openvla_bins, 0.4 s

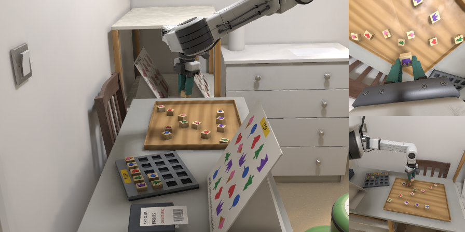R 43 -100 1617, -4 92 40, 69 32 -65, 29. Base. Camera 660, -3 -93 -36

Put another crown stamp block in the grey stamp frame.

99 158 54 128 146 141 0 128 128 128
